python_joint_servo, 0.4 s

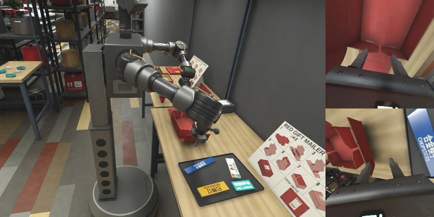R joints 81 52 -115 111 -40 0 -39, 429 -244 100, -1 44 -90, 4 -90 -44, 51. L joints 85 19 -117 106 -63 -14 88, 451 150 87, 4 0 -100, -100 -4 -4, 65. Torso joints 837. Base. Camera 77 -1100 787, 15 86 -48, 99 -14 6
right.servo_j([1.422, 0.901, -2.012, 1.937, -0.704, -0.002, -0.675])
right.gripper.move(0.051)
left.servo_j([1.490, 0.334, -2.045, 1.852, -1.104, -0.246, 1.530])
left.gripper.move(0.065)
torso.move(0.837)
base.move(0.000, 0.000, 0.000)

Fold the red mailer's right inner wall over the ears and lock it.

right.servo_j([1.493, 0.762, -1.974, 2.078, -0.792, -0.199, -0.444])
right.gripper.move(0.090)
left.servo_j([1.467, 0.331, -2.055, 1.830, -1.089, -0.258, 1.514])
left.gripper.move(0.066)
